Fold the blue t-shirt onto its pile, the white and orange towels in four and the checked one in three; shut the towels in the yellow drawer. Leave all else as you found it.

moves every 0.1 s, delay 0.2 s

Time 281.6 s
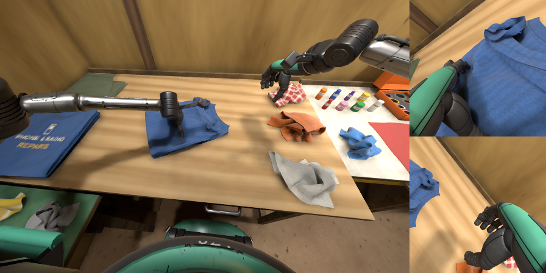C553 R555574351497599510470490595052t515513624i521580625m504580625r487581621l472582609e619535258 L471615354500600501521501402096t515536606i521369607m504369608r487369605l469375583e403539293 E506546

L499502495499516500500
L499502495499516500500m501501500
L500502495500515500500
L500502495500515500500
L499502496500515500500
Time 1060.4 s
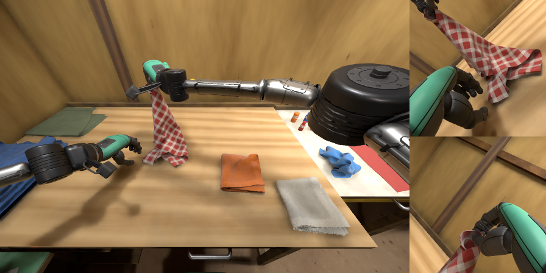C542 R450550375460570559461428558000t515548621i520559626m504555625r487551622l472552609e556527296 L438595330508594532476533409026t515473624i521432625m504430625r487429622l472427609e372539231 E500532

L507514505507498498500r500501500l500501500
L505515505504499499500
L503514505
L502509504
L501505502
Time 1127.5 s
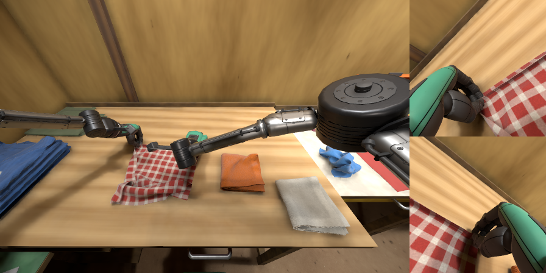C542 R488607346504596529514470594000t515548620i519558625m503555624r488552622l473554609e560532296 L427608358501600504485504401000t516456621i518442625m504445624r487448622l473446609e391514268 E500532

Lm500507497r500501500
Lr500501500l500501500
Li504521492
Lt505474487m501508497r500501500
hold
Lt505473486i504521491l500501500
Li503522491m500508496r500501500
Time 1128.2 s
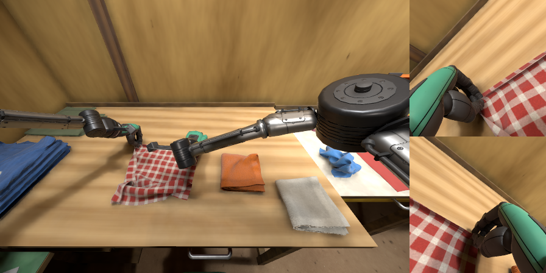C542 R488607346504596529514470594000t515548620i519558625m503555624r488552622l473554609e560532296 L427608358501600504484504401000t515457622i516443625m504446624r487449622l473448609e391514268 E500532

R500498500 L498502498
R500495500 L498499496500500501500
R499491499499499500500 L499493495501500500500t501472485l500501500
R498487498498498500500 L500486494503500499500r500501499
R499483496498498501500 L500481493504500500500m501507497
R499482496498498501500 L499480491504500500500t502474486
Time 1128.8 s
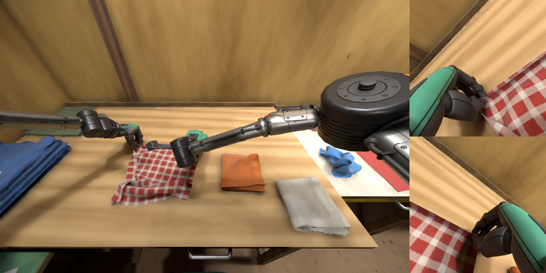C542 R488605346504596529514471595000t515548620i519558625m503555624r488552622l473554609e561530296 L427606356501600504485504401000t518456622i525443626m504448624r487450622l473449609e390514266 E500532

R499482496498498500500 L499479490504500499500
R499482495498498500500 L499480490503500499500r500501500
R499482493500497500500 L499481489503500499500m500508496
R499482493501496500500 L499481488503501500500l500501500
R499482491501496500500 L499481487503501500500
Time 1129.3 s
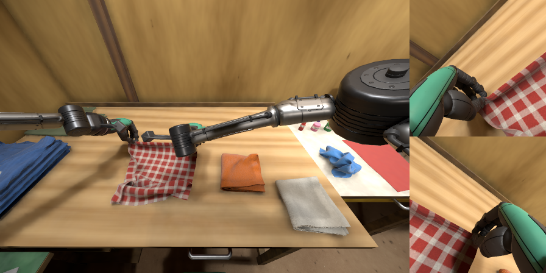C542 R488595344503597525510475596000t515548620i519558625m503555624r488552622l473554609e564526295 L426596352502599512485512402000t518455622i526443626m505447624r487451621l473449609e384513256 E500532

R499482490502497500500 L499481487503501499500t502474486
R499482490502497500500e506486496 L499482487503501499500i494522490
R499482490502496500500 L499482487503501499500
R499481490502496500500 L500482487503501500500
R500482490501497500500 L500482487503501500500i497524490
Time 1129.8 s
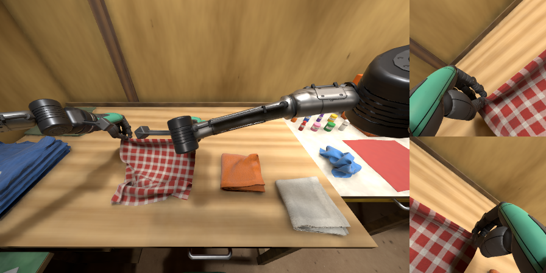C542 R487586339501596528504472596000t515548620i519558625m503555624r488552622l473554609e568521293 L425586346503598518484518403000t517454622i525443626m504447624r487452621l473450609e378517244 E500532

R500481491501497500500 L499482488503501500500
R499482491502496500500 L499482487503501499500
R499482490502496500500 L499482487503501499500i498525489
R499482490502496500500e505489495 L500481488503502499500r500501500e500542492
R499481491502496500500 L500481489503502500500e504545493
